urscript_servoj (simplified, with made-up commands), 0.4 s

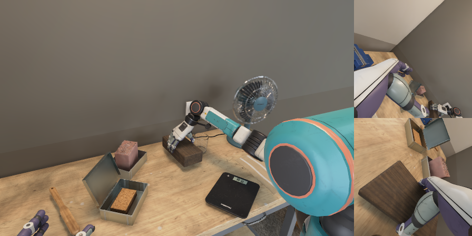R joints 45 63 -13 56 -104 84 103, 511 -621 73, 5 -29 -96, 65 73 -19, 93, tips 18 -9 121, 21 108 115, 4 108 119, -13 110 117, -28 104 97. L joints 36 19 7 115 77 -75 69, 526 112 329, -4 -100 -3, -99 4 10, 93, tips 15 10 122, 21 -103 119, 4 -105 123, -13 -106 119, -28 -101 98. Torso joints 411. Camera 232 346 703, 28 -86 -43, -95 -32 3
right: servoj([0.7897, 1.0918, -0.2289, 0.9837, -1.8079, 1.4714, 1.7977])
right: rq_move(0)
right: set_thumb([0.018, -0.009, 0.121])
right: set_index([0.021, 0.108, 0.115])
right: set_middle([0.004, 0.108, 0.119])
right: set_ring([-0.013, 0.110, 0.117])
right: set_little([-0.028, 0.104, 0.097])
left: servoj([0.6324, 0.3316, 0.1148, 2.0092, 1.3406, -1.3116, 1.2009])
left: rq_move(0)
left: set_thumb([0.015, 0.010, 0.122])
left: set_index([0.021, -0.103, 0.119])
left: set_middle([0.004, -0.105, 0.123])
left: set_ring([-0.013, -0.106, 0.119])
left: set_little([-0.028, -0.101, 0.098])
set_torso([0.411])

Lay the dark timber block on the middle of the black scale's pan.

right: servoj([0.2034, 1.2768, 0.1278, 1.4423, -1.5747, 1.4178, 1.9428])
right: rq_move(17)
right: set_thumb([0.014, 0.027, 0.121])
right: set_index([0.021, 0.088, 0.119])
right: set_middle([0.004, 0.101, 0.120])
right: set_ring([-0.013, 0.105, 0.119])
left: servoj([0.6284, 0.3317, 0.1169, 2.0094, 1.3414, -1.3106, 1.1984])
set_torso([0.412])
